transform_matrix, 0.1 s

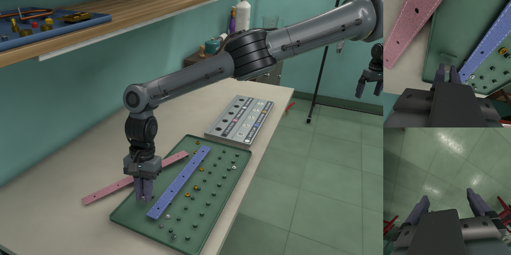R 527 -268 46, 0 0 -100, 0 -100 0, 94. L 112 836 35, -18 8 -98, -50 -87 2, 15. Base. Camera -502 835 627, 83 -19 -52, -23 -97 -1
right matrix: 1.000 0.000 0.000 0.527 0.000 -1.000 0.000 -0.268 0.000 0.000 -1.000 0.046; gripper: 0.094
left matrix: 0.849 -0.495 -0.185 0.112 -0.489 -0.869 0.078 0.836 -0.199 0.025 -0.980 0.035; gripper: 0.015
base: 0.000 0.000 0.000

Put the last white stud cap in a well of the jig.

left matrix: 0.820 -0.477 -0.316 0.110 -0.454 -0.879 0.147 0.837 -0.348 0.023 -0.937 0.035; gripper: 0.009
